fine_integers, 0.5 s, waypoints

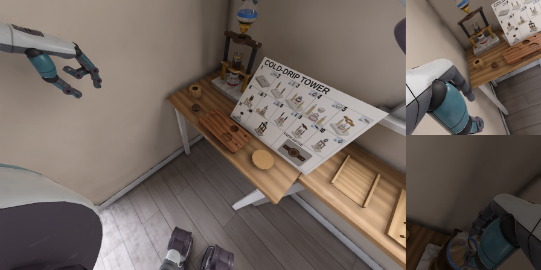R 953 109 421, -1 1 -100, 64 77 0, 33, tips 21 30 153, 30 83 154, 6 84 154. L 420 479 293, 0 0 -100, -94 35 0, 22, tips 21 -29 154, 22 -87 155, 9 -55 93. Base. Camera 220 25 554, 52 19 -83, 35 -94 0
95290,10892,42104,-10585,-29448,-138,3284,2141,3016,15290,2984,8320,15448,584,8359,15418,41971,47898,29282,-17910,25782,6,2161,2126,-2878,15356,2222,-8697,15502,898,-5462,9304,0,0,0

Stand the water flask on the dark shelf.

95197,10931,40866,-10632,-29600,-165,1787,2325,5281,14688,2962,6838,15033,635,7560,15121,41937,47905,29267,-17909,25779,9,2124,2192,-2898,15356,2291,-8650,15499,896,-5468,9321,-5,-16,-3
